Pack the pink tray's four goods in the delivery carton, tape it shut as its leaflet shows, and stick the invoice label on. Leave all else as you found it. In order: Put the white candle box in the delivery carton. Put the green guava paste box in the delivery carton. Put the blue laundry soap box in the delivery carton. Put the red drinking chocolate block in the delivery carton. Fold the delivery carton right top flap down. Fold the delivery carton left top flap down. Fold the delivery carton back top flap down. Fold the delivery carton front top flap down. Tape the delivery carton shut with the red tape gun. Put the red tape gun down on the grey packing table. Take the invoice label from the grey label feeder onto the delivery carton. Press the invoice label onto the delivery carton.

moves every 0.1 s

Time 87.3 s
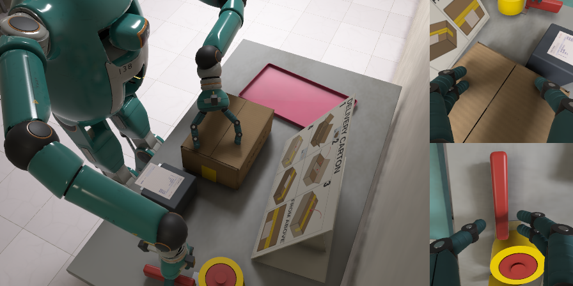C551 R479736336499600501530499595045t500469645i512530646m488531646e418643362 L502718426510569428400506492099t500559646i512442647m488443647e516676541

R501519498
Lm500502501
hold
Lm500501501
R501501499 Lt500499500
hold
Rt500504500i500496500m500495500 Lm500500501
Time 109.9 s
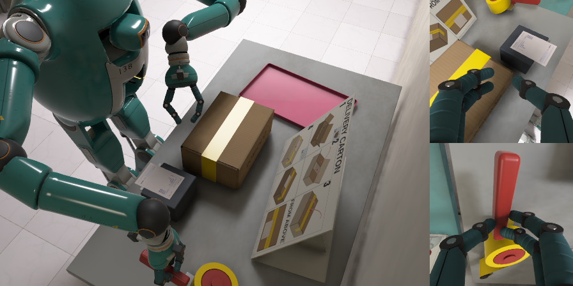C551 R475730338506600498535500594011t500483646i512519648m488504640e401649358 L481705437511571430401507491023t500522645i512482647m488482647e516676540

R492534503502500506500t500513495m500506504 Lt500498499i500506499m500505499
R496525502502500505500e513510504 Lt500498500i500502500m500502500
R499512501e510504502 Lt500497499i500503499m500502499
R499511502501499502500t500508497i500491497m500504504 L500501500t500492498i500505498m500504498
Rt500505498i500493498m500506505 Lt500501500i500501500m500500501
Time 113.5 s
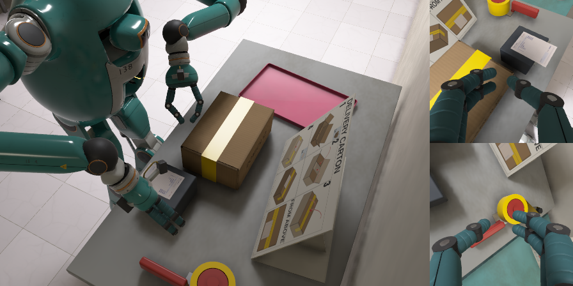C551 R477699355553584487550457424032t500475646i512524647m488524647e374630359 L481704437511571430401507491014t500517645i512485647m488485647e516676539

R501492510519535485500
R502491510523534484500
R502491511526532483500
R502492511525530483500
R502492510524529483500
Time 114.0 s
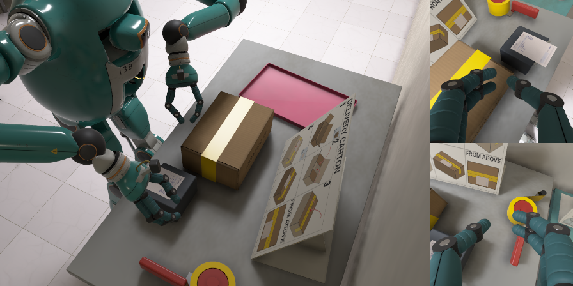C551 R478694360568572484486492401032t500475646i512524647m488524647e368627361 L481704437511571430401507491014t500517645i512485647m488485647e516676539

R502492510524529483500e492503502 Le499500500
R502493511524527484500e493511500 Le499500500
R502495509519520488500e493517499 Le500500501
R503497506514512492500e493527498
R502497504511508494500e490534499 Le499502500
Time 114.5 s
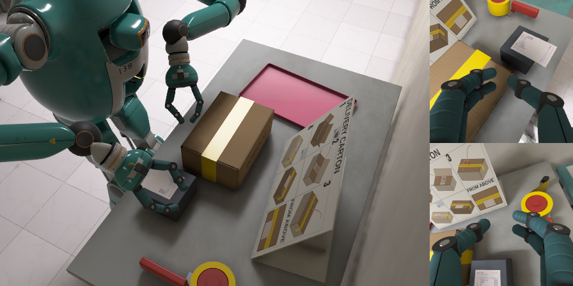C551 R480690365577561481454532417032t500475646i512524647m488524647e364634361 L481704437512570430401508491014t500517645i512485647m488485647e515676540

R501497503510508494500e488539500
R500499503510508494500e492541502
R501494503510509492500e492546505
R501495505516511490500e495567512
R501494506521514488500e499586521
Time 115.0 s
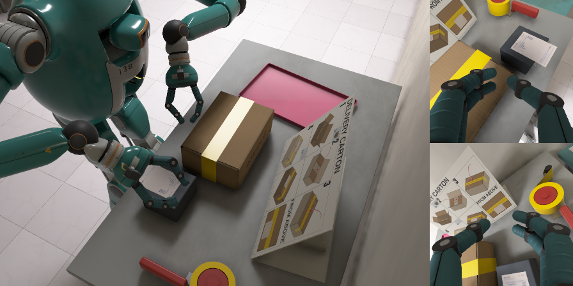C551 R480688367582554480447558438032t500475646i512524647m488524647e359660364 L481704437511571430401507491014t500517645i512485647m488485647e515677539

R501493506523514487500e508592532
R501494507523514486500e519591543
R502493507522514486500e530583552
R502494507522515487500e540574559
R502495507522515487500e549563567
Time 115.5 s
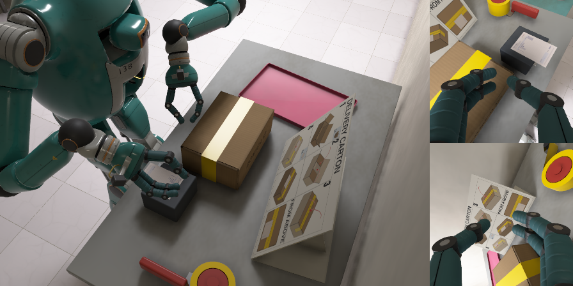C551 R481684371588542478455588484032t500475646i512524647m488524647e371706388 L481704437511571430401507491014t500517645i512485647m488485647e515676539

R502496507522515486500e555551572
R502496506518511489500e546532559
R501499504509505495500e524513530
hold
hold
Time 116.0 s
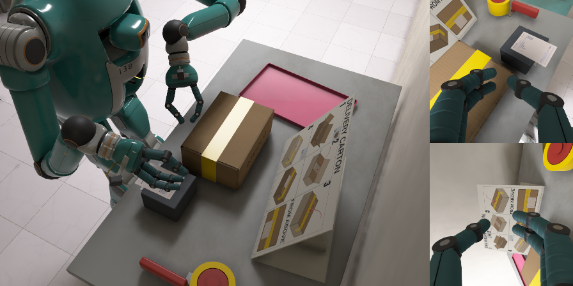C551 R481683373590535475466594508032t500475646i512524647m488524647e389721411 L481704437511571430401507491014t500517645i512485647m488485647e515676539

hold
B498502499
B494506495
B487513490
B480520486
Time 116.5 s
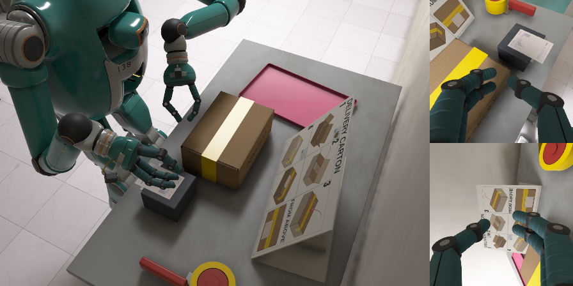C551 R477683376589535473466593509032t500475646i512524647m488524647e387721415 L478704440510571430400507493014t500517645i512485647m488485647e515676541

B473525483
B469530479
B466533477
B466534476
B465534476
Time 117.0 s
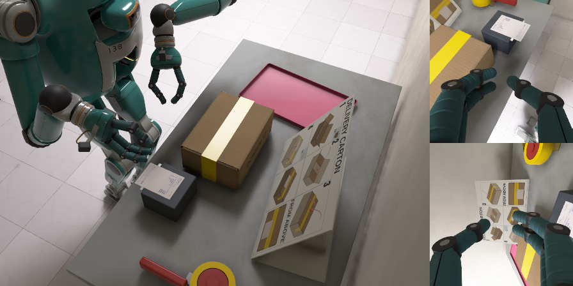C551 R459683394587535465467594511032t500475646i512524647m488524647e373721439 L466704458504571429400507502014t500517645i512485647m488485647e511676555

B467533476
B470530478
B474526482
B479520486
B485514490
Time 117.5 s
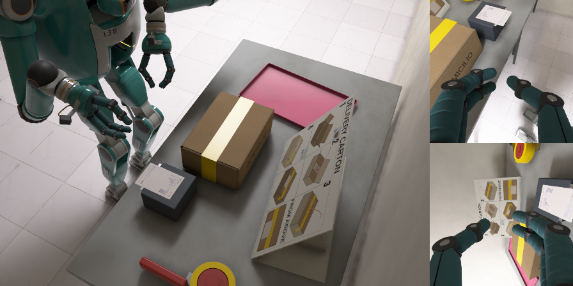C551 R446683411584535459467594513032t500475646i512524647m488524647e362721463 L456704474499570429401507509014t500517645i512485647m488485647e508676568

B492507494
hold
hold
hold
hold
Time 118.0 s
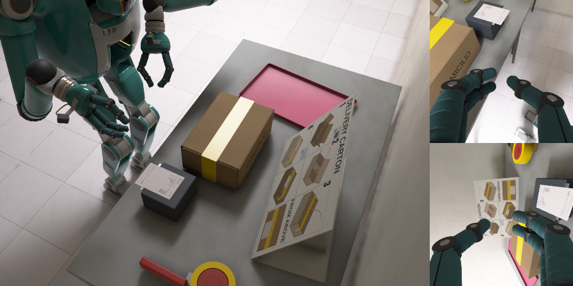C551 R445683411584535459467594514032t500475646i512524647m488524647e360721466 L456704474499571429401507509014t500517645i512485647m488485647e508676569

hold
hold
hold
R501521498502500502500e510507521 L521497502503498499500
R502541496503500504500e521512541 L541494504505497497500
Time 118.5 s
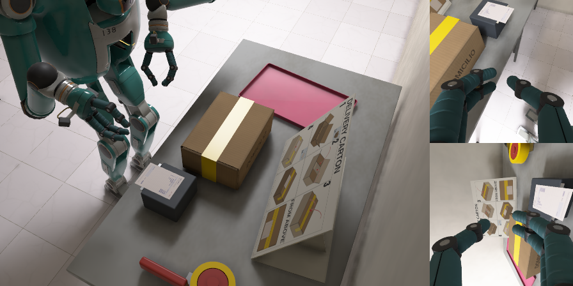C551 R444689411583538460466593516032t500475646i512524647m488524647e362722469 L462703475501573431401509508014t500517645i512485647m488485647e509675571

R503549496503501504500e523511547 L549493505505496497500
R503548497503501504500e510506537 L547494505506496497500
R501547498e495504529 L546494504506496497500
R500544499 L546493503505496497500
R500534500 L546495504506496497500
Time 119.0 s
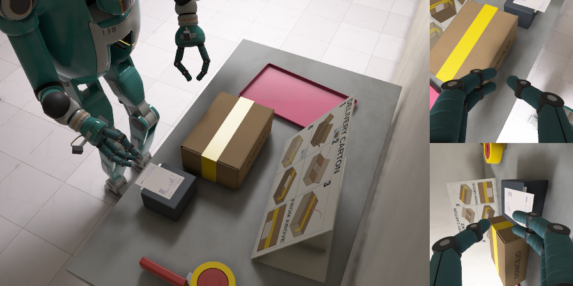C551 R445714410581543461462590519032t500475646i512524647m488524647e365725488 L488701478510579439401514502014t500517645i512485647m488485647e515663580

R500520500 L546493505506496497500
R500510500 L547493505505496497500
L546494504505496497500
L546494504506496496500
L543494504506496496500
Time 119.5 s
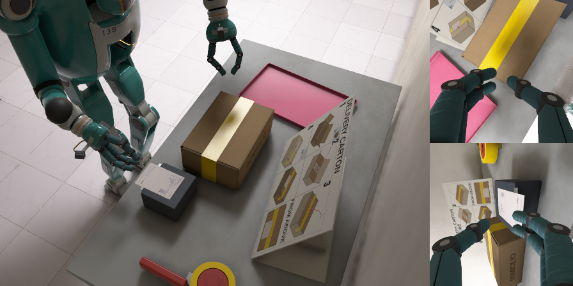C551 R446718410581542460462591519032t500475646i512524647m488524647e364726491 L513697480519584449402520497014t500517645i512485647m488485647e517654583

L526497502
L509499501
hold
hold
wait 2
L499501500
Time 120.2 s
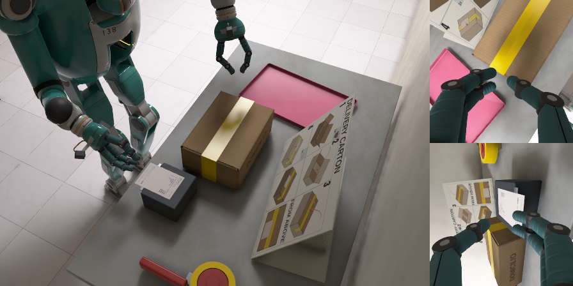C551 R446718410581542460462591519032t500475646i512524647m488524647e364726491 L518697481521585451402521496014t500517645i512485647m488485647e517652584

L499502501
hold
hold
hold
R501516502500501500500
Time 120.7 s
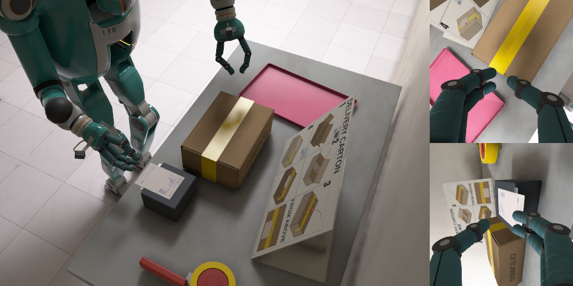C551 R446718410581542460462591518032t500475646i512524647m488524647e364726491 L517697481521585451402521496014t500517645i512485647m488485647e517653584

R503529503500503500500
R506528501500503500500
R509519498500502500500
R512512495
R513505493500501500500
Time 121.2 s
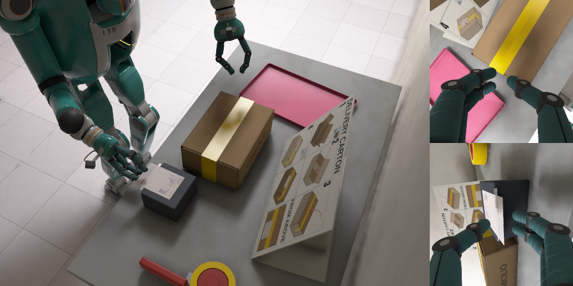C551 R450730410580543457462590520032t500475646i512524647m488524647e366726496 L517697481521585451402521496014t500517645i512485647m488485647e517653584

R508502495
hold
R500500500
hold
Rt500505500i500496500m500496500
Ri500495500m500495500
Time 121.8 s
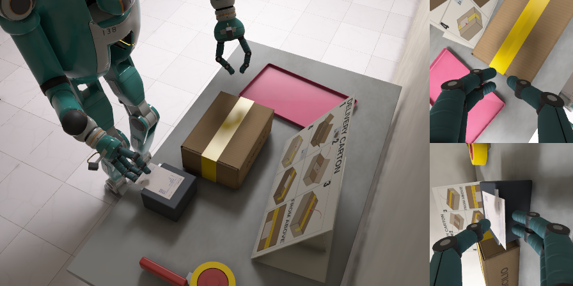C551 R452730409580543457463590520029t500477646i512523647m488522647e368725495 L517697481521585451402521496014t500517645i512485647m488485647e517653584

Rt500505500i500495500m500495500
Rt500505500i500495500m500495500
Rt500505500i500495500m500495500
Rt500505500i500495500m500495500
Rt500505500i500495500m500495500
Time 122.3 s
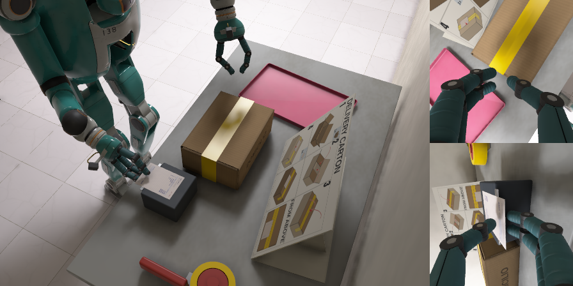C551 R452730409580543457463591520014t500484646i512516647m488515647e368725495 L517697481521585451402521496014t500517645i512485647m488485647e517653584

Rt500505500i500495500m500495500
Rt500505500i500495500m500495500
Rt500505500i500495500m500495500
Rt500505500i500495500m500495500
Rt500505500i500495500m500494500
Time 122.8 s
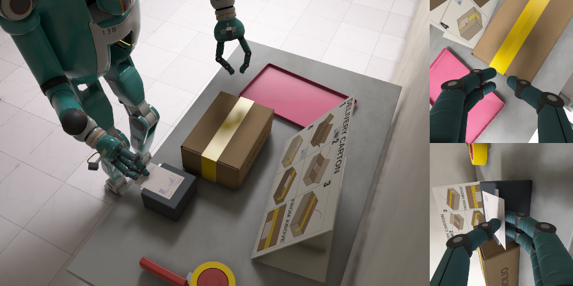C551 R452730409580543457463590520000t500491646i512509647m488508647e368725495 L517697481521585451402521496014t500517645i512485647m488485647e517653584

Rt500504500i500495500
Rt500504497i500497498m500497498
R501499500501500501500t500509495i500494496m500494496
R503494499505500509500t500513493i500491495m500491495
R505487497509500517500i500492496
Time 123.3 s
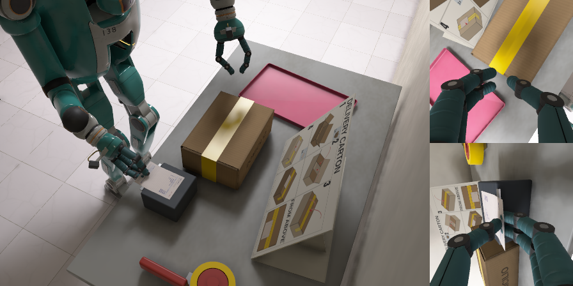C551 R452728409576551459455586524000t500493645i512507646m488506646e370725493 L517697481521585451402521496014t500517645i512485647m488485647e517653584

R506483496509501518500e533493469
R508481495508501515500e539490473 L500500500
R508477495507501511500e541487477
R508475495505500508500e538485480
R508470496503500505500
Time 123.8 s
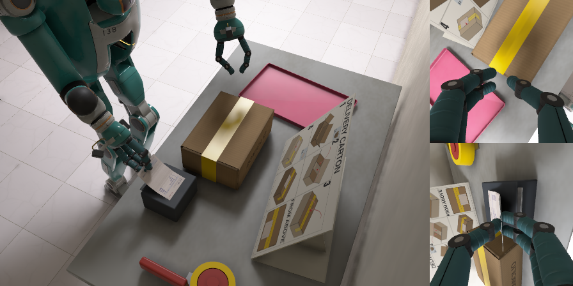C551 R456717406562571467437570534000t500494645i512506645m488506646e390720479 L517697481521585451402521496014t500517645i512485647m488485647e517653584

R507465497
R505462497
R505464497
R503478498
R501493499
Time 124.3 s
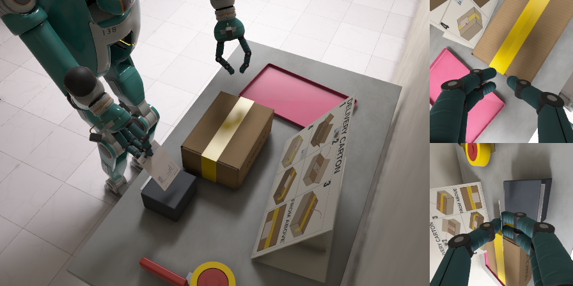C551 R458701405561572467437569535000t500494645i512506645m488506646e400713470 L517697481521585451402521496014t500517645i512485647m488485647e517653584

hold
hold
R509499508500488498500
R519498516501476497500
R522498518501471496500
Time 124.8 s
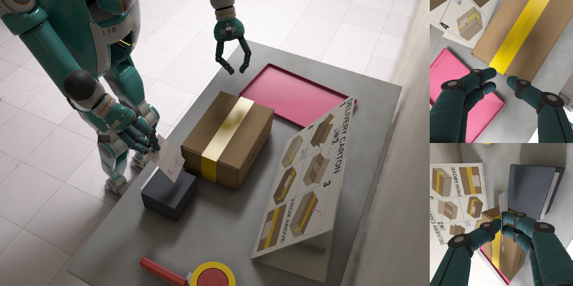C551 R464700410569570483433571520000t500494645i512506645m488506646e400712468 L517697481521585451402521496014t500517645i512485647m488485647e517653584

R523498518501471496500
R522498518501472496500e503491484
R522497518501472496500e499491478
R523497517501472496500e493490471
R523498517501472496500e490487467
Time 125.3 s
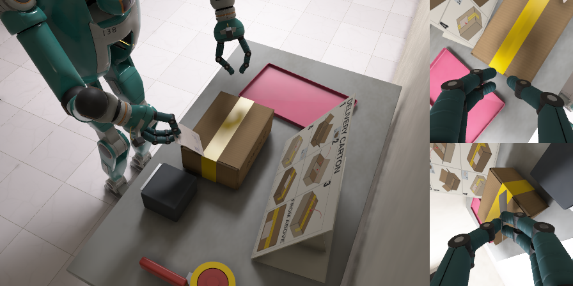C551 R477699421573565523437576485000t500494645i512506645m488506646e400707457 L517698481521585451402521496014t500517645i512485647m488485647e517653584

R523497518501472496500e492481466
R524498519502471496500e497476467
R524498519502472496500e505472469
R524499518501472496500e514469475
R524499517501473496500e525465484
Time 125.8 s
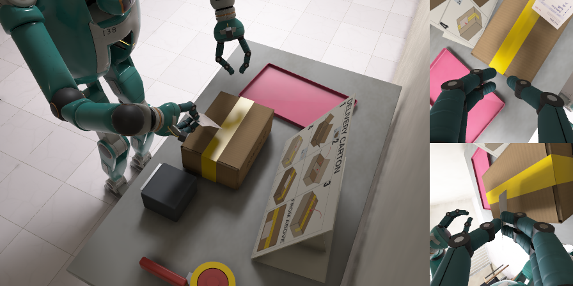C551 R489698432554559560458581459000t500494645i512506645m488506646e401693440 L517698481521585451402521496014t500517645i512485647m488485647e517653584

R523500517502474496500 L500500499
R521505518501479496500 L498504495
R518514518501486498500 L495509490
R513521516500493499500 L492512484
R508524512497498501500 L491513481500499500500
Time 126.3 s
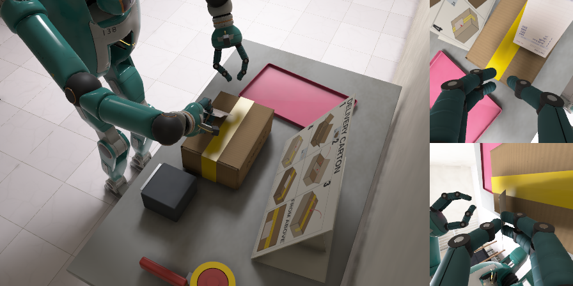C551 R498704441537556574475583450000t500494645i512506645m488506646e415680440 L515702476520585451402521496014t500517645i512485647m488485647e516655579

R503523506491500504500 L490515479
R501519500486501507500 L490516479
R499519498483501509500 L490515480
R499518498484501508500 L491514482
R499511499490500505500 L494509488
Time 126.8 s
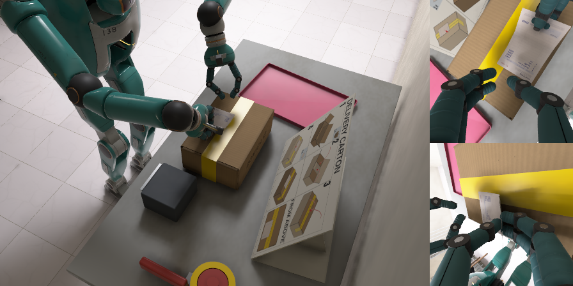C551 R498715441529577557465564432000t500494645i512506645m488506646e415682442 L510710465521585451402521495014t500517645i512485647m488485647e513660568

hold
hold
hold
L497507493
L494513486
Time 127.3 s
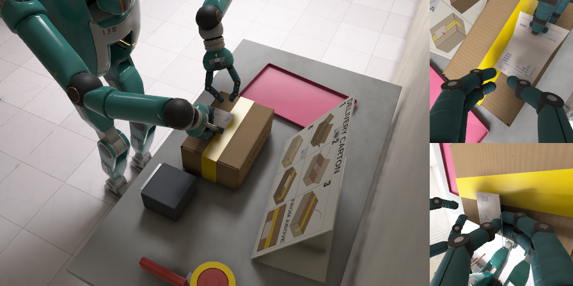C551 R498715441529578556465563431000t500494645i512507645m488506646e415682442 L509712463521585451402521495014t500517645i512485647m488485647e512661566

L492516485
L493515487
L496514492
L499512497
L500507500
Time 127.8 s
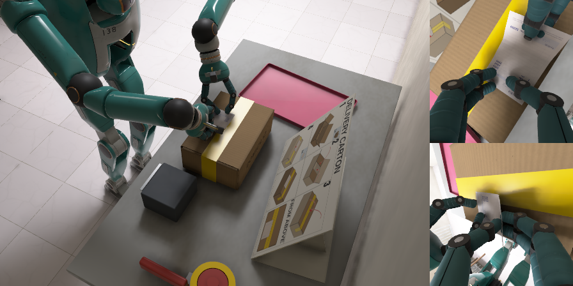C551 R497715441529578556465563431000t500494645i512507645m488506646e415682442 L506718458521584451402521495012t500515644i512485647m488485647e509665560

L501506501500500500500
Lt500503502
hold
L500500500500500500500t500505503
Ri500493498
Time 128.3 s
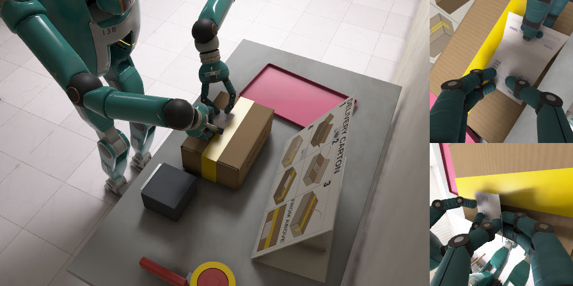C551 R497716441528578556465563431000t500494645i512507646m488506646e415682442 L506718458520584450402520495012t500515645i512485647m488485647e509665561

hold
Lt500505502
L500500500
Lt500505502
hold
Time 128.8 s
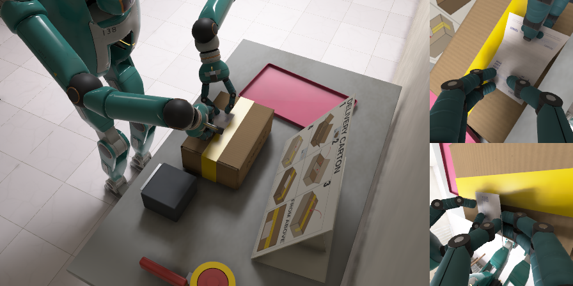C551 R497715441529578556465563431000t500494645i512507646m488506646e415682442 L506717458520584450402521495014t500516646i512485647m488485647e509665561

hold
L500502500t500504501
R500500500499498499500t500505498i500497499m500496499 L501505500t500506501i500498500m500498500
R500499500498495496500t500499500i500501500m500501500 L501507500501500500500t500507501
R499499500496488491500t500498500i500502500m500502500 L499508496t500507501i500498500
R498500499494483488500t500497500i500502500m500504500 L496507491
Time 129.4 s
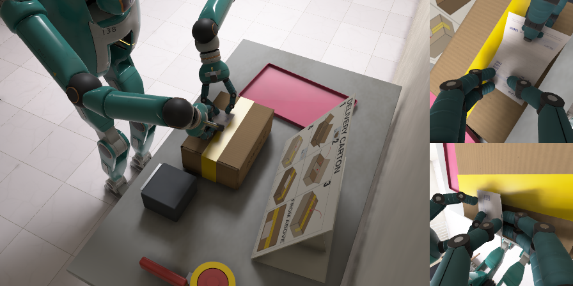C551 R497715441529578556476563426000t500492645i512509647m488506646e415682442 L506718457520584450402520495016t500516645i512483647m488483647e509665560

R497500496496488491500t500496500i500503499m500505500 L495507488t500508502
R497499493500496496500t500492500i500505499m500510501 L494506489t500510503
R498499493i500505499m500512501 L496506494t500511503
R499499495i500504499m500512501
R500498497500500500500i500504500m500504501 L500506500t500511504
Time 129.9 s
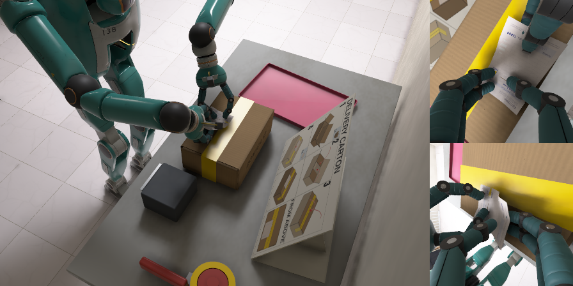C551 R496715440529577557489562422014t500484645i512515646m488517646e414682441 L504718453520584450402521495016t500516644i512483647m488483647e507665556

Rt500499501i500504500m500500501 Lt500511504
Rm500498500 Lt500512504
Rt500499500i500501500m500498500 Lt500512504
Ri500498500
R501500499
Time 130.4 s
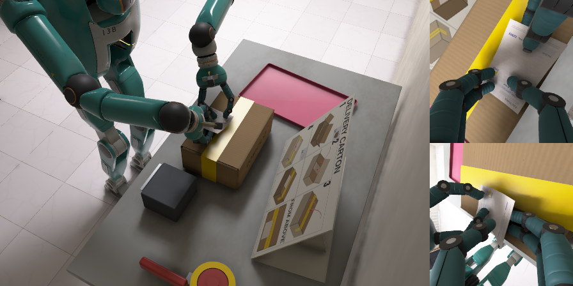C551 R496715439529577557489562422017t500483645i512518646m488517647e414682441 L504718453520584450402521495017t500517644i512483647m488483647e507665556

L500501499500500500500t500513505
hold
Lt500512504
L499503499
Lt500509502
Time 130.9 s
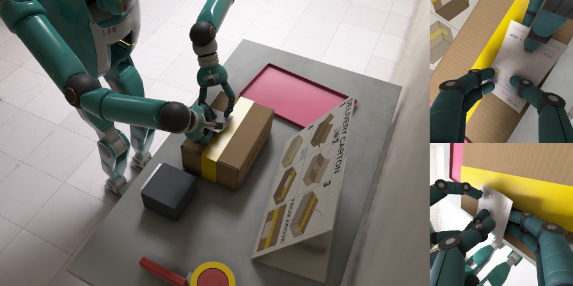C551 R496715439529577557489562422016t500483645i512516646m488516647e414682441 L504717453520584450402521495021t500521647i512483647m488483647e508665556

L500500499
Lt500508501
Lt500506501
L499502500t500503500
Lt500501500
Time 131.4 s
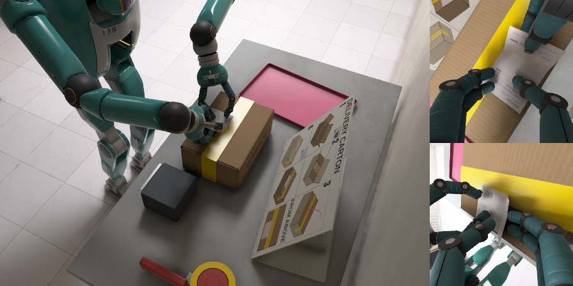C551 R496715439529577557489562422016t500483645i512516646m488516647e414682441 L504717453520584450402521495025t500525647i512483647m488483647e508664556

L500500500t500499500
Lt500498500
Lt500497499
Lt500495499
Lt500496499
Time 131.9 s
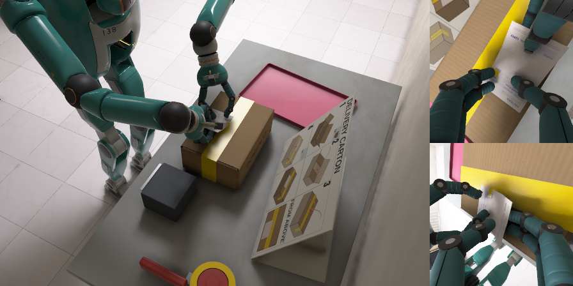C551 R496715439529577557489562422016t500483645i512516646m488516647e414682441 L504717453520584450402521495022t500522646i512483647m488483647e508664556

R498500496502503502500 L499503500t500499499i500498500m500498500
R495499488506508506500 L498508500t500500499
R491496480508512508500 L497509500501500500500m500498500
R489492476508513508500
R487485472507509506500 L498506497t500503501
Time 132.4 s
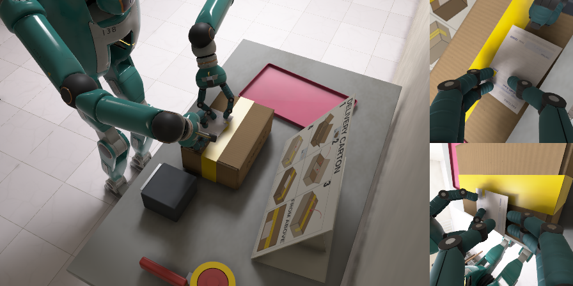C551 R492713432531574560471567432016t500483645i512516646m488516647e413679438 L503718453520584450402521495019t500517644i512481647m488481647e507665556

R485474467504504502500 L494505489t500505502
R483467465502501500500 L491504481
R483468466502500499500 L489504476t500509504
R487476475 L489504478t500510504
R494488489501500500500 L490504482t500511504
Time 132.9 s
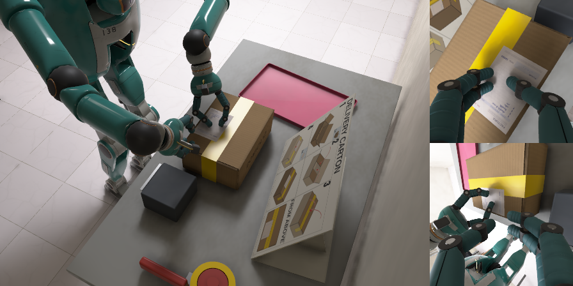C551 R484698415533571563468571437016t500483645i512516646m488516647e412665429 L499718444520585451402521495018t500516644i512481647m488481647e503665547

L493502487t500511504
L497497494t500512504
L499490499
L500481502t500508502
L501479503t500499500
